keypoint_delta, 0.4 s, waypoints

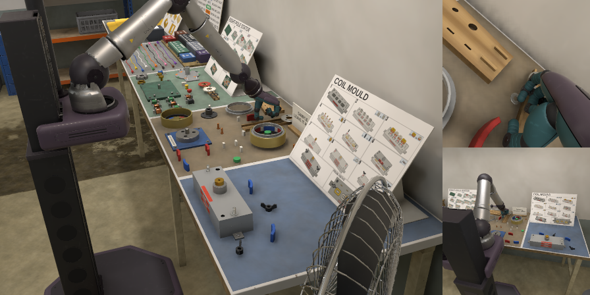R 150 699 1559, 0 100 -1, 94 0 34, 17, tips 17 24 106, 17 69 107, 6 44 74, -10 40 66, -21 39 59. Base. Camera 706, -2 46 89, 100 4 0

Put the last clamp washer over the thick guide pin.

R502511504504500502496500499t500500500i500500501m500499500r500500500l500500500
